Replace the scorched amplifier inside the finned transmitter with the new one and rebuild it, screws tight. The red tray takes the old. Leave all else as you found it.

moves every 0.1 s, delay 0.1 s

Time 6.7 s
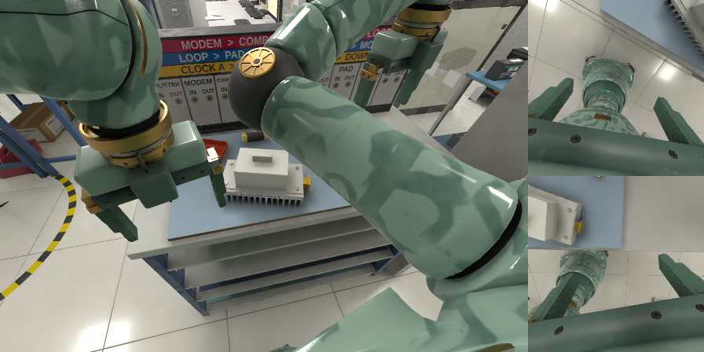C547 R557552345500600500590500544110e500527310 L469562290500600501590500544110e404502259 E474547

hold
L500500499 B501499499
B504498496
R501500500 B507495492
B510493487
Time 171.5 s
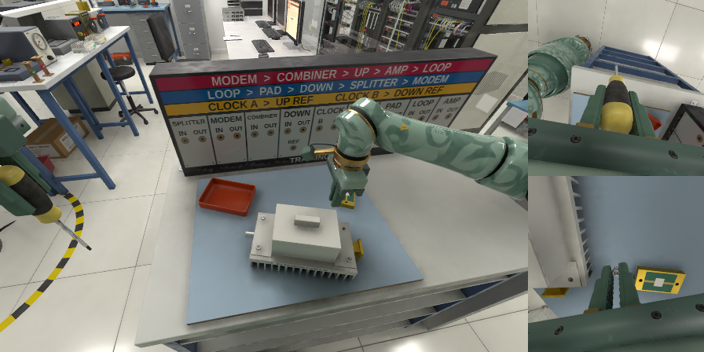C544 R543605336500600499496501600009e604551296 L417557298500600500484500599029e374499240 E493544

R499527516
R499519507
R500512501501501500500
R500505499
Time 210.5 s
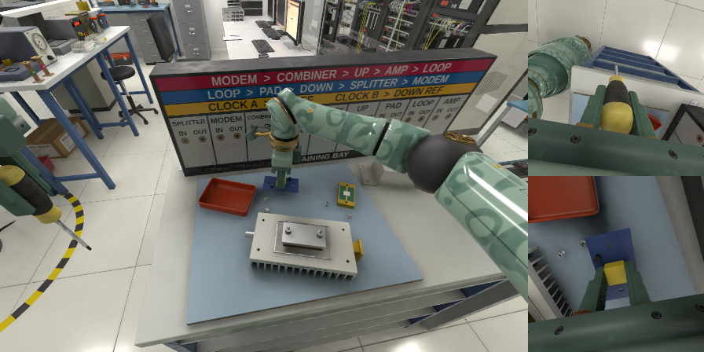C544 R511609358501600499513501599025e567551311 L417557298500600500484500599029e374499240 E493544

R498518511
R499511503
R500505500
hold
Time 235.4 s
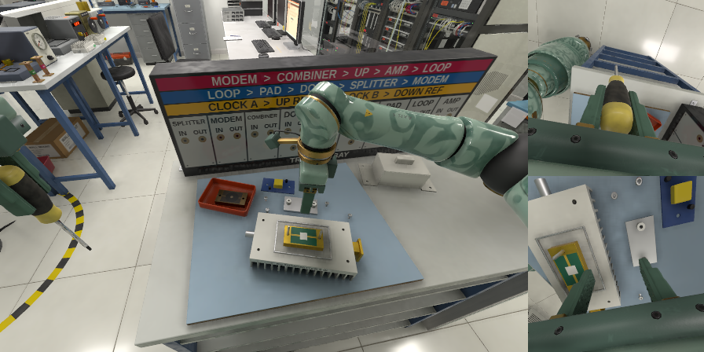C544 R523596331500600499514501599061e591547305 L417557298500600500484500599029e374499240 E493544

R503531525
R502529518
R501521510
hold
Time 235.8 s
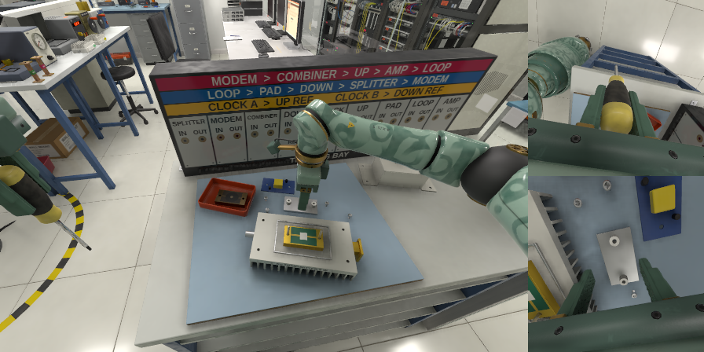C544 R525608341500600499514501599061e587553305 L417557298500600500484500599029e374499240 E493544

hold
hold
R500500500
R500502500
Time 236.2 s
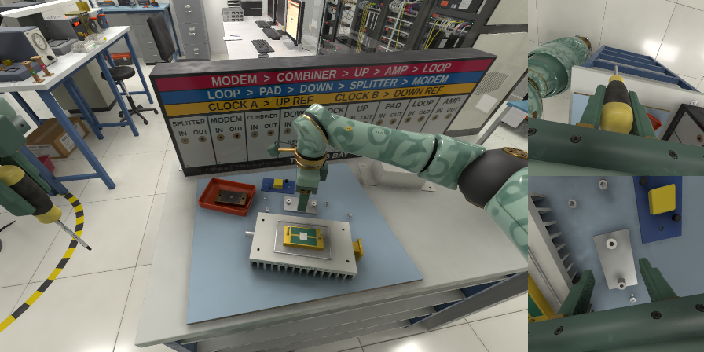C544 R525609342500600500514500599061e587554305 L417557298500600500484500599029e374499240 E493544

R500508500
R500515501500500499500
R500517500
R500514500
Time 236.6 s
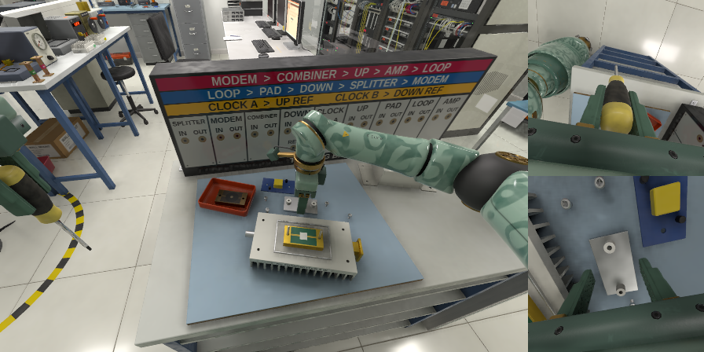C544 R525614342500600500514500599061e586556305 L417557298500600500484500599029e374499240 E493544

R500508500
hold
hold
R500499499500500500460
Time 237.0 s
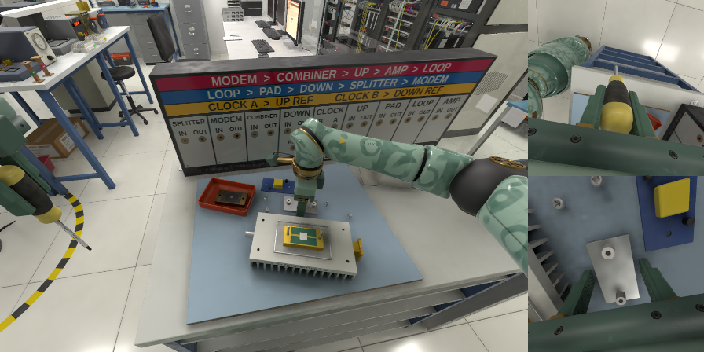C544 R525617342500600500514500599061e586558305 L417557298500600500484500599029e374499240 E493544

R501499499500500500460
R501499500501500500460
R500499500501500500490
R500499499500500500490
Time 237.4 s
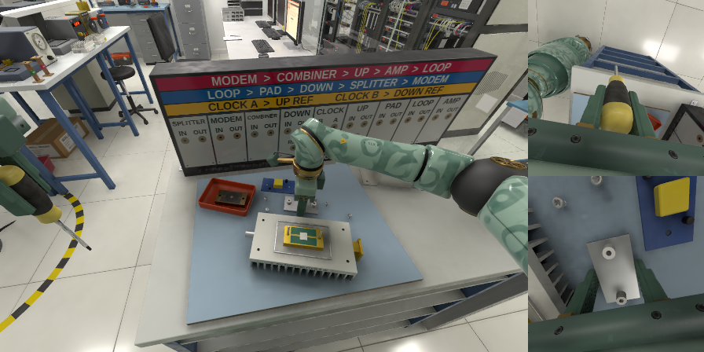C544 R525617342501600500514500599049e586558305 L417557298500600500484500599029e374499240 E493544

R500494499500500500490
R500488500
R500485500
R500486499
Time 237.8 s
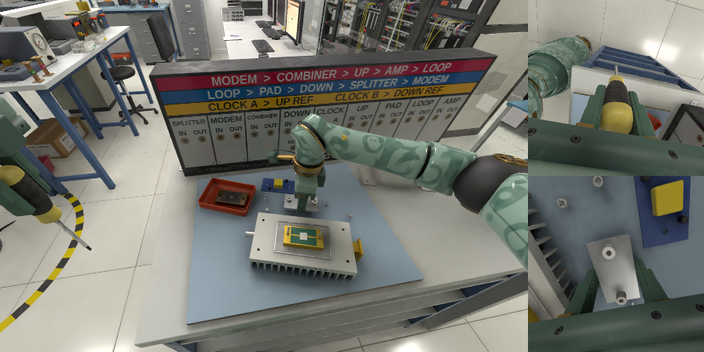C544 R525614342501600501514499599049e586557305 L417557298500600500484500599029e374499240 E493544

R500491499
hold
R500499500
hold
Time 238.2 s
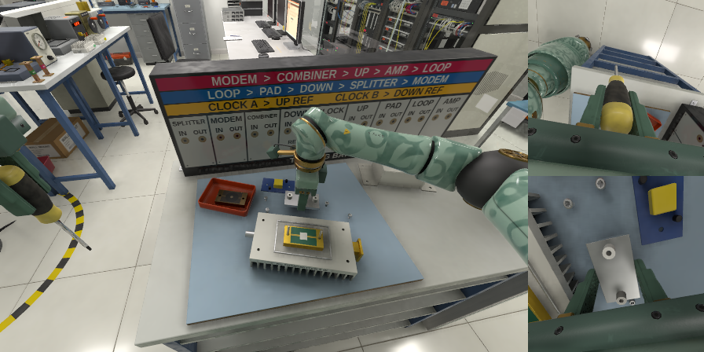C544 R525611342501600500514500599049e587555305 L417557298500600500484500599029e374499240 E493544

R500497498
R499489493
R499479488
R499473483
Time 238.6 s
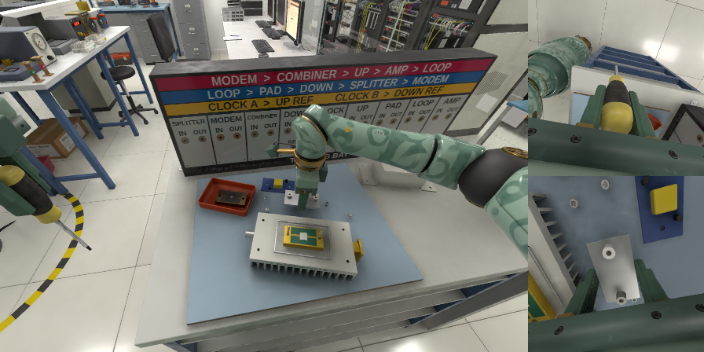C544 R524608340500600501514499599049e587554305 L417557298500600500484500599029e374499240 E493544

R498472481499500500500
R497475478
R497478475
R497480472
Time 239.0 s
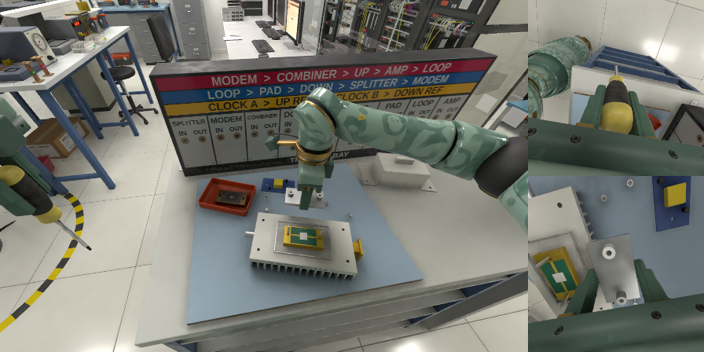C544 R523597332500600500514500599049e590549305 L417557298500600500484500599029e374499240 E493544

R496483469
R496488468499499500500
R496493469
R496499472
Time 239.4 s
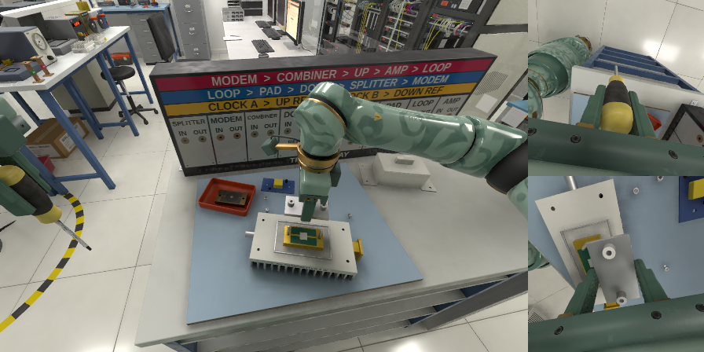C544 R521591319500600500514500599049e591546305 L417557298500600500484500599029e374499240 E493544

R497504477
R498504486
hold
R500500499500500501500
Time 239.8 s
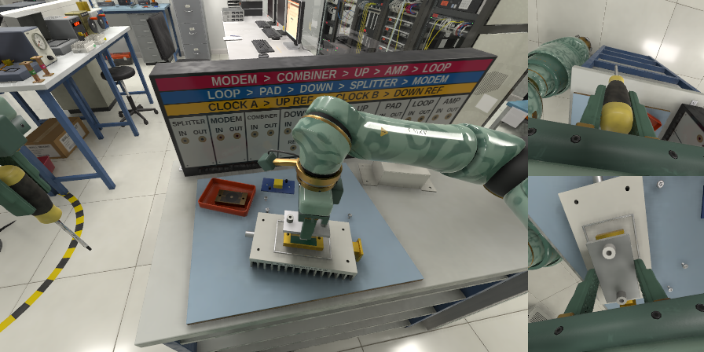C544 R520592311500600500513500599049e591548305 L417557298500600500484500599029e374499240 E493544

hold
hold
R500502500
R500505500500500499500
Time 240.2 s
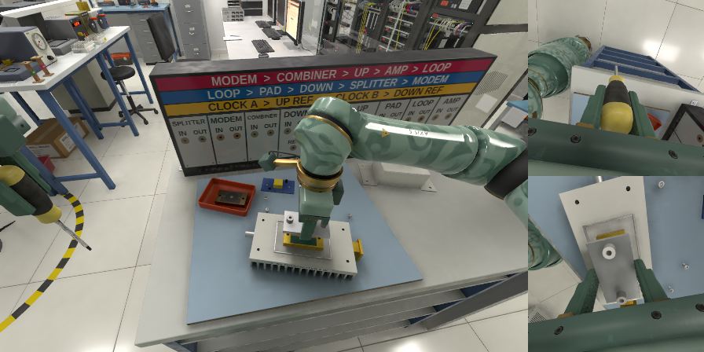C544 R520592311499600500513500599049e592549304 L417557298500600500484500599029e374499240 E493544

R500509500
R500511500
R500507499
R500502500
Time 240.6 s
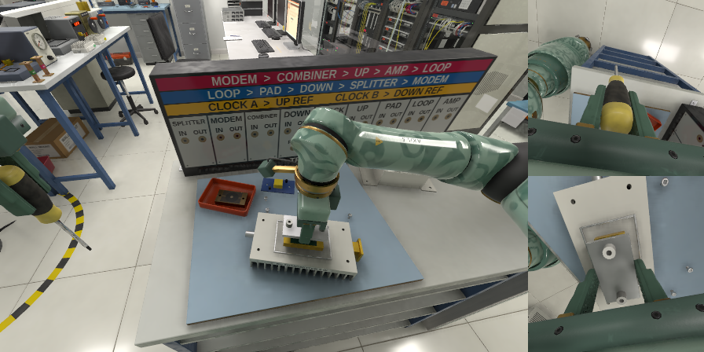C544 R520596311500600499514501599049e591550304 L417557298500600500484500599029e374499240 E493544

hold
hold
R501508500
R501516500
R500515500
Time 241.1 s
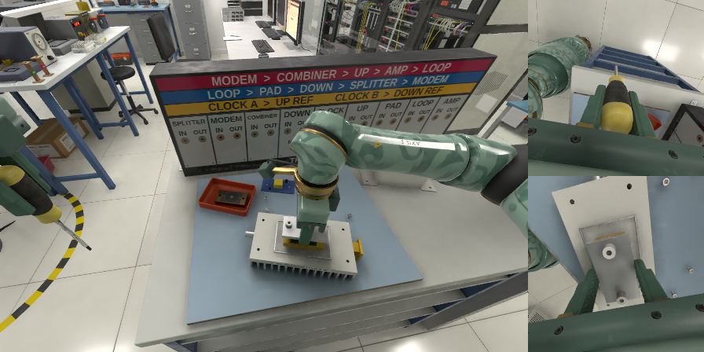C544 R520598311500600499514500599049e591552304 L417557298500600500484500599029e374499240 E493544

R500509500
R500504500
hold
hold
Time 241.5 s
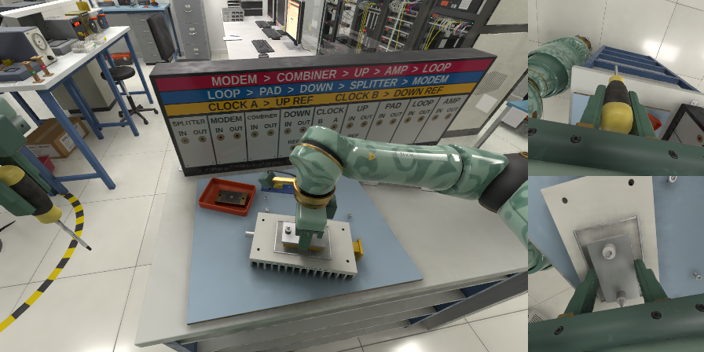C544 R520603311500600500514500599049e592554303 L417557298500600500484500599029e374499240 E493544

R500501500501500500512
hold
hold
hold
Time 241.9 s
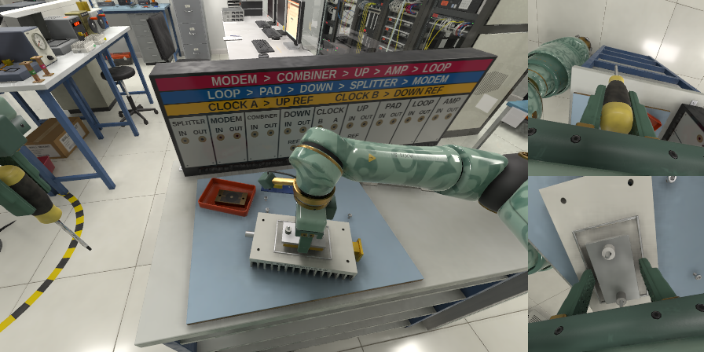C544 R520603311500600500514500599061e592554303 L417557298500600500484500599029e374499240 E493544

R500494499
R500486500
R500480500
R500480499
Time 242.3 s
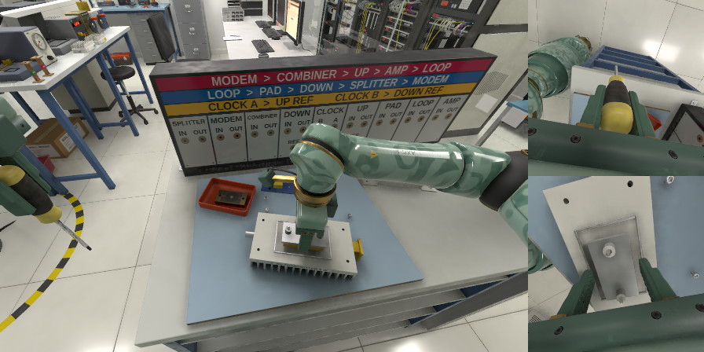C544 R520601311500600500514500599061e591553303 L417557298500600500484500599029e374499240 E493544

R499482505499500500479
R497483516
R494490529
R491500540
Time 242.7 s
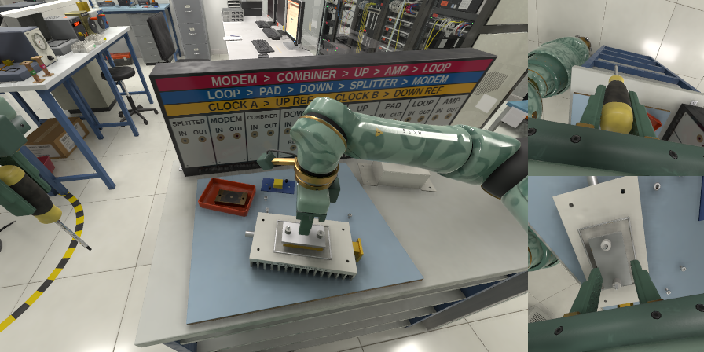C544 R520592314500600500514500599040e590548305 L417557298500600500484500599029e374499240 E493544

R491510546
R491516548
R491520546
R490521546
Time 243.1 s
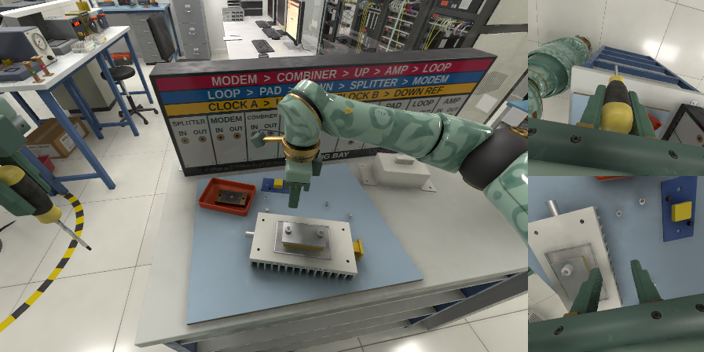C544 R516595333501600499514501599040e583547308 L417557298500600500484500599029e374499240 E493544

R490521545
R491521545
R492518540
R494514531502501501500
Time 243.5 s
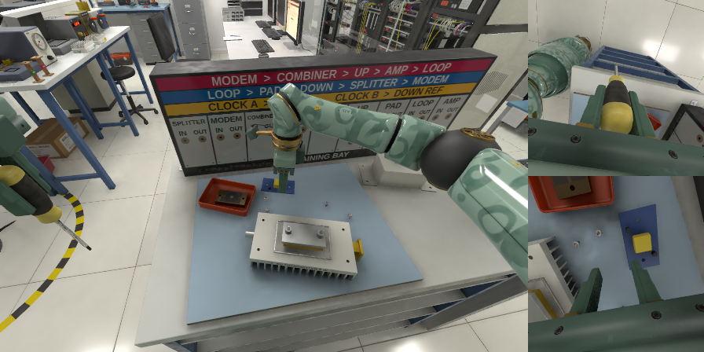C544 R512604353501600499514501599040e570549311 L417557298500600500484500599029e374499240 E493544

R496509519
R498504508501500500500
hold
hold
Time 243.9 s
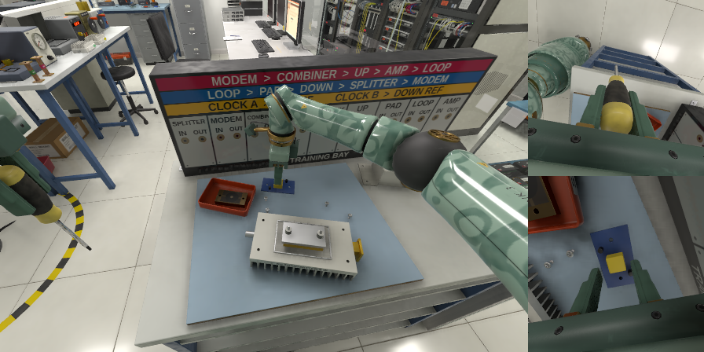C544 R510608362500600499514501599040e561550311 L417557298500600500484500599029e374499240 E493544

hold
R501508499
R501516499
R501518499501500500500
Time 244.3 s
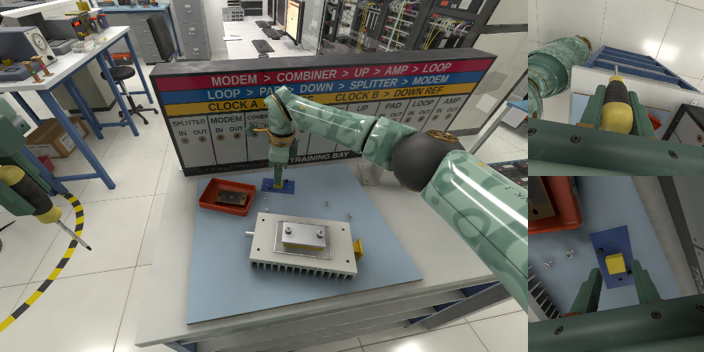C544 R510609362500600500514500599040e561551311 L417557298500600500484500599029e374499240 E493544

R501514500
R501508500
hold
hold
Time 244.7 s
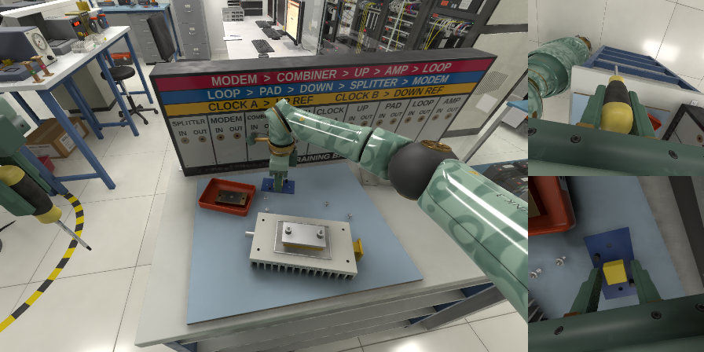C544 R510616362500600501514499599040e561554310 L417557298500600500484500599029e374499240 E493544

R500499499500500500460
hold
hold
hold
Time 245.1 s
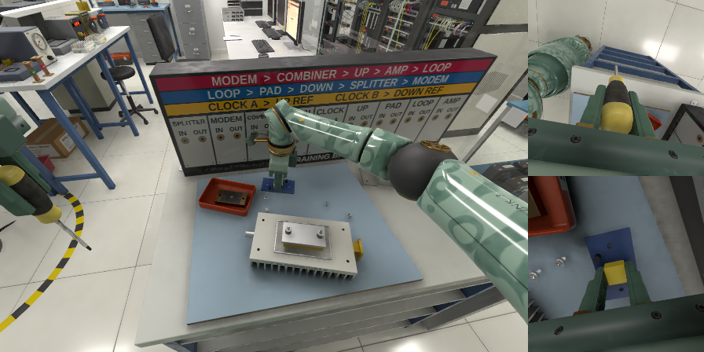C544 R510616362500600501514499599025e561555310 L417557298500600500484500599029e374499240 E493544

hold
R500494500
R500488499
R500485499
R500486500
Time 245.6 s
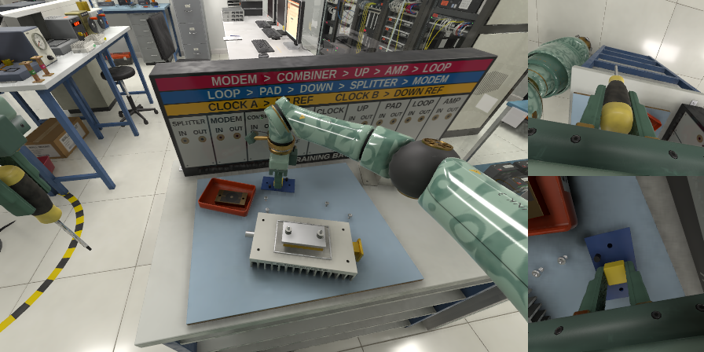C544 R510613362500600501514499599025e561553311 L417557298500600500484500599029e374499240 E493544

R500491500
hold
hold
R500499499
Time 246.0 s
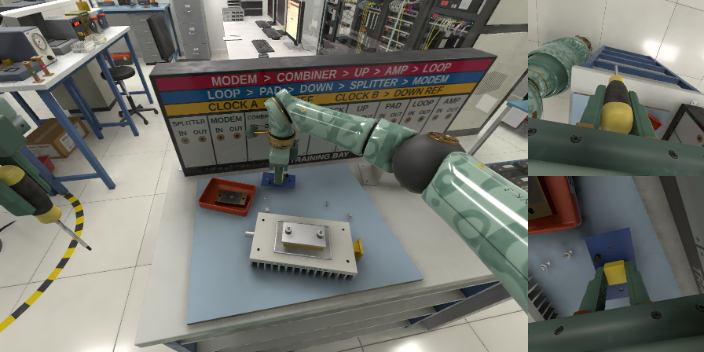C544 R510610362500600501514499599025e562551311 L417557298500600500484500599029e374499240 E493544

R501498497
R503494488
R505488477
R508482466
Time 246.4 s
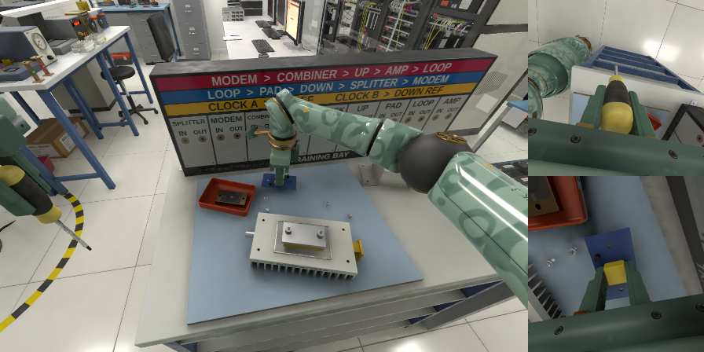C544 R511609360500600501514499599025e564551311 L417557298500600500484500599029e374499240 E493544

R509478458
R509477454
R510477453
R510478453498500500500
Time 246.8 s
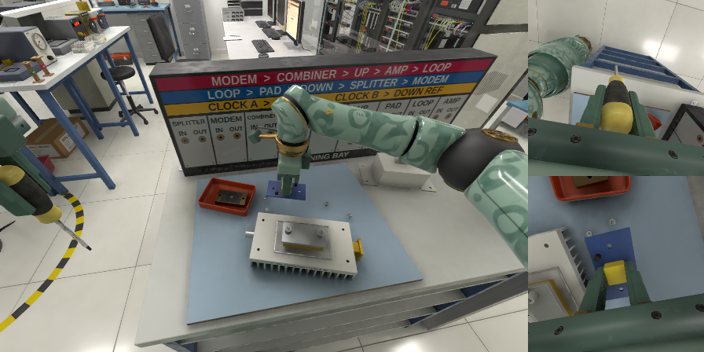C544 R514601344500600502514498599025e578549309 L417557298500600500484500599029e374499240 E493544

R510478454
R510480453
R510484453
R508494460
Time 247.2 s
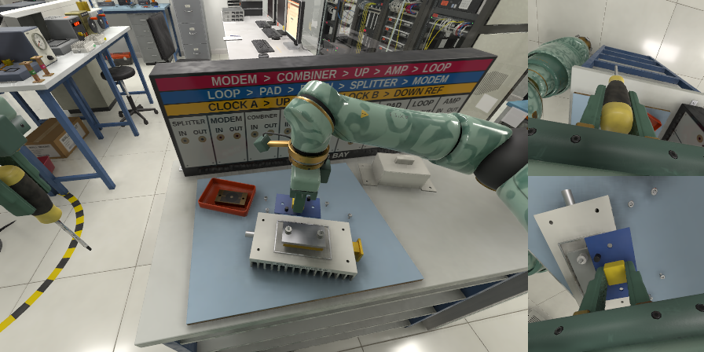C544 R518591321500600501514499599025e588546306 L417557298500600500484500599029e374499240 E493544

R506502470
R503504483
hold
hold
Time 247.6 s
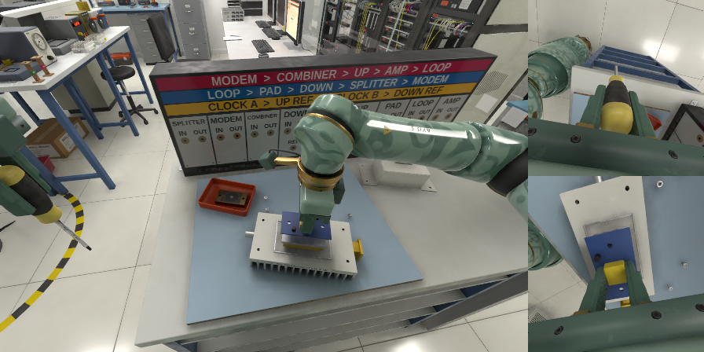C544 R520591310500600500514500599025e592547304 L417557298500600500484500599029e374499240 E493544

hold
R501501500
R501503500
R501508500
R500510499
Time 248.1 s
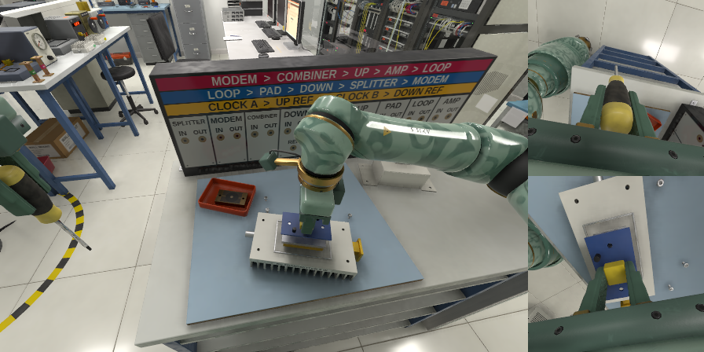C544 R521592311500600500514500599025e592548304 L417557298500600500484500599029e374499240 E493544

R500507499
hold
hold
hold
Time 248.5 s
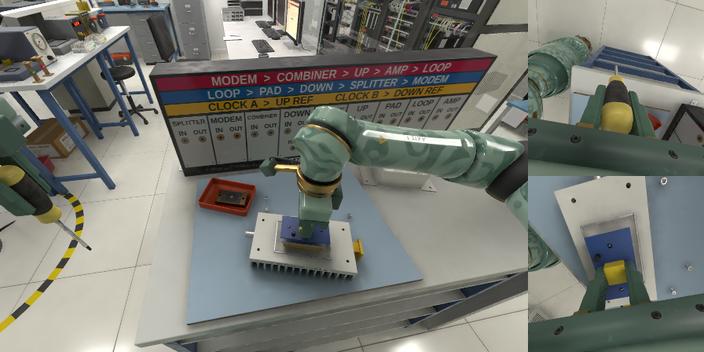C544 R521595311500600500514500599025e592549304 L417557298500600500484500599029e374499240 E493544

R500502500
R500504500
hold
hold
R500500499
